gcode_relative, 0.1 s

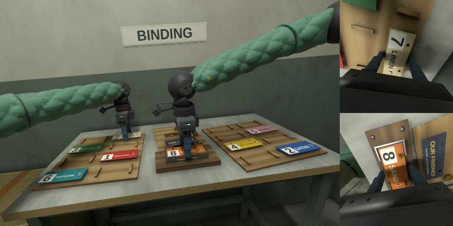R 636 -59 51, 1 0 -100, 97 -26 1, 66. L 916 101 23, 0 0 -100, 96 -30 0, 69. Camera 201 147 331, 89 -33 -30, -37 -93 -7

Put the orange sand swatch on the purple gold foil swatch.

T1 G91 G1 X0.0 Y0.0 Z0.0 A0.0 B0.0 C0.0 S69.0
T2 G91 G1 X0.3 Y-0.1 Z-0.1 A0.0 B0.0 C0.0 S55.1
